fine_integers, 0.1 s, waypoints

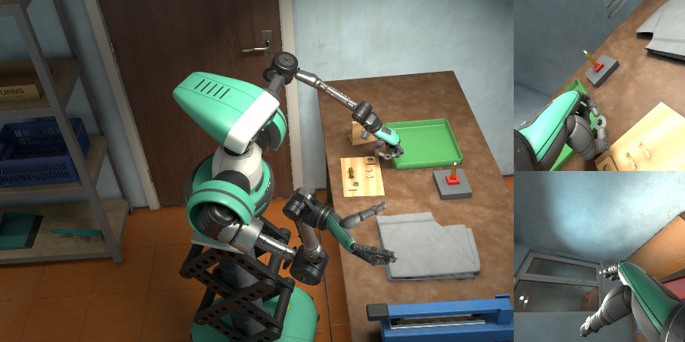R 515 -365 565, 96 23 17, 28 -88 -39, 96, tips 15 -12 123, 21 106 124, 4 106 125, -13 107 122, -28 104 102. L 458 441 83, -1 0 -100, -100 -5 1, 11, tips 18 -28 107, 18 -64 108, 6 -44 65, -10 -42 57, -22 -41 52. Base. Camera 565 -1276 1574, -26 70 -67, 96 26 -10
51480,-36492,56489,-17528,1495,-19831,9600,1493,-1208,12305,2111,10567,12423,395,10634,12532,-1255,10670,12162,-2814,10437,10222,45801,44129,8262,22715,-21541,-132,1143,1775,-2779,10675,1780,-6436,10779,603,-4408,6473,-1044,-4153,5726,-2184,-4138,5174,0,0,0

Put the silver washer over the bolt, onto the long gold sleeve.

51440,-36528,56480,-17494,1458,-19781,9600,1492,-1201,12307,2112,10562,12425,393,10631,12533,-1256,10666,12164,-2815,10434,10224,54133,43113,10665,23341,-20994,-88,0,1749,-2945,10544,1862,-5965,10589,601,-4410,6464,-1064,-4172,5715,-2145,-4139,5157,-25,-5,-1
